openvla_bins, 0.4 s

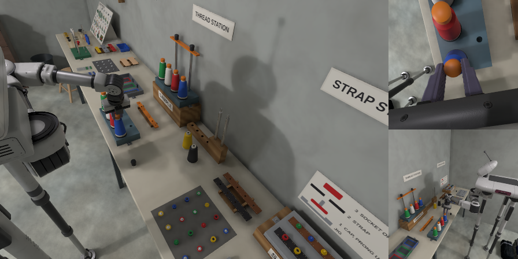R -366 -66 1031, -25 49 84, 84 -32 44, 25. Base. Camera 830, 8 -74 -67

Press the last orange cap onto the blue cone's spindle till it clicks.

128 129 128 128 128 128 92 128 128 128
